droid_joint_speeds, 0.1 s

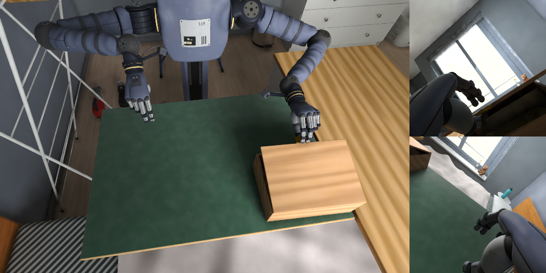R joints 102 65 -91 136 -122 73 -107, 477 -190 182, 16 7 -98, 98 9 17, 60, tips 15 10 125, 24 84 126, 6 84 125, -10 40 66, -21 39 60. L joints 44 70 -56 118 -19 -44 93, 622 319 159, 79 1 -61, -61 -1 -79, 20, tips 15 -29 125, 24 -64 125, 7 -64 125, -10 -41 66, -21 -39 59. Torso joints 579. Base. Camera 1033 -50 799, -57 6 -82, 9 100 0

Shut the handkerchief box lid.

[0.00, 0.01, 0.00, 0.00, 0.00, 0.00, 0.00, 0.38, 0.000, 0.000, 0.000, 0.000, 0.000, 0.000, 0.000, 0.000, 0.000, 0.000, 0.000, 0.000, 0.000, 0.000, 0.000, -0.20, -0.02, 0.03, -0.03, -0.30, 0.00, 0.24, 0.81, 0.000, 0.000, 0.000, 0.000, 0.000, 0.000, 0.000, 0.000, 0.000, 0.000, 0.000, 0.000, 0.000, 0.000, 0.000, 0.000, 0.000, 0.000, 0.00]
